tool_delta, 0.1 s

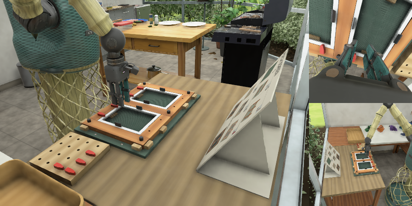R -156 411 802, -1 100 1, -50 1 -86, 28. Base. Camera 493, -3 48 88, 100 5 0

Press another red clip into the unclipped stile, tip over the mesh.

R515559500499500500500 B500500500
